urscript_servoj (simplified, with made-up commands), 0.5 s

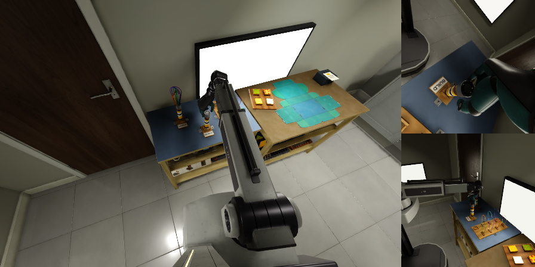R joints -2 87 152 24 -97 -114, 639 77 177, 10 -17 -98, -43 88 -20, 27, tips 15 16 122, 15 79 123, 6 36 87, -9 31 78, -18 32 70. Torso joints 705. Base. Camera 24 166 892, 55 -4 -84, -8 -100 0
servoj([-0.0299, 1.5241, 0.152, 0.4142, -1.6990, -1.9849])
rq_move(182)
set_thumb([0.015, 0.016, 0.122])
set_index([0.015, 0.079, 0.123])
set_middle([0.006, 0.036, 0.087])
set_ring([-0.009, 0.031, 0.078])
set_little([-0.018, 0.032, 0.070])
set_torso([0.705])
set_base([0.000, 0.000, 0.0000])

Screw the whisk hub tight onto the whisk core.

servoj([-0.1157, 1.5259, 0.185, 0.1409, -1.9579, -2.8293])
set_thumb([0.015, 0.015, 0.122])
set_middle([0.006, 0.037, 0.087])
set_little([-0.017, 0.032, 0.071])
